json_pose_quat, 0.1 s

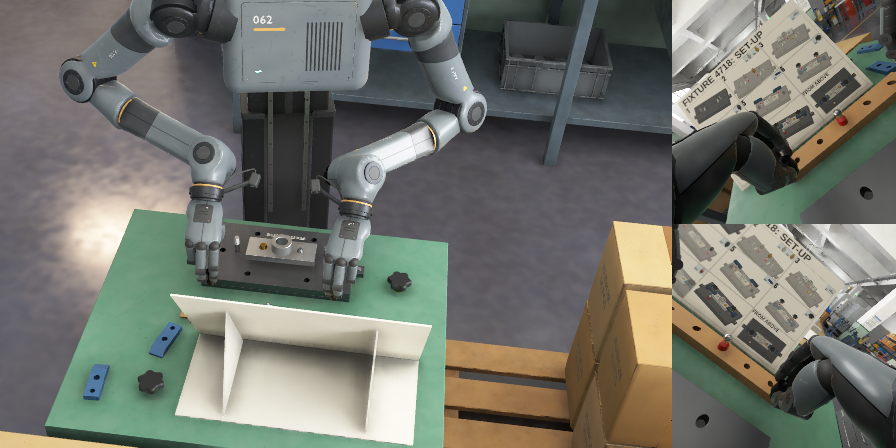R 375 -183 81, 21 -3 -98, 96 -18 21, 14, tips 17 30 124, 25 61 125, 6 61 124, -13 42 56. L 429 51 81, 20 -7 -98, -93 30 -21, 14, tips 17 -31 124, 25 -62 125, 6 -62 124, -13 -41 58. Base. Camera 1655 -152 1350, -74 12 -67, 12 99 5
{"right": {"position": [0.375, -0.183, 0.081], "rotation": [0.077, 0.764, 0.636, 0.071], "gripper": 0.014, "thumb": [0.017, 0.030, 0.124], "index": [0.025, 0.061, 0.125], "middle": [0.006, 0.061, 0.124], "ring": [-0.013, 0.042, 0.056]}, "left": {"position": [0.429, 0.051, 0.081], "rotation": [0.061, -0.586, 0.804, -0.086], "gripper": 0.014, "thumb": [0.017, -0.031, 0.124], "index": [0.025, -0.062, 0.125], "middle": [0.006, -0.062, 0.124], "ring": [-0.013, -0.041, 0.058]}, "base": [0.000, 0.000, 0.000]}

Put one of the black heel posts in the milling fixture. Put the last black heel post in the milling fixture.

{"right": {"position": [0.330, -0.173, 0.082], "gripper": 0.000, "thumb": [0.018, 0.044, 0.120], "index": [0.024, 0.054, 0.123], "middle": [0.006, 0.055, 0.123], "ring": [-0.013, 0.042, 0.057]}, "left": {"position": [0.383, 0.061, 0.082], "rotation": [0.063, -0.603, 0.791, -0.084], "gripper": 0.000, "thumb": [0.019, -0.045, 0.120], "index": [0.024, -0.054, 0.123], "middle": [0.006, -0.057, 0.122], "ring": [-0.013, -0.042, 0.057]}}
